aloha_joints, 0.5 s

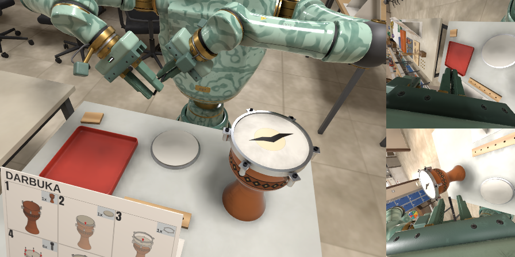R joints 111 47 -91 106 143 -66 -109, 478 -67 388, 1 72 -70, 0 -70 -72, 30. L joints 111 29 -90 116 119 -53 -80, 397 -68 376, 0 -71 -71, 1 71 -71, 4. Torso joints 297. Base. Camera 894 113 732, -68 -13 -72, -24 97 5
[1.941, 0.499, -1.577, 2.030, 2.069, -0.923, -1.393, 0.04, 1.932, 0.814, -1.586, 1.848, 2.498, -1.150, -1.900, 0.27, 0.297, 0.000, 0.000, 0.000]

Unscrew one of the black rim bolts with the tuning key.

[1.979, 0.562, -1.582, 2.057, 2.154, -1.007, -1.411, 0.00, 1.719, 1.013, -1.543, 2.029, 2.196, -0.852, -2.284, 0.27, 0.296, 0.000, 0.000, 0.000]
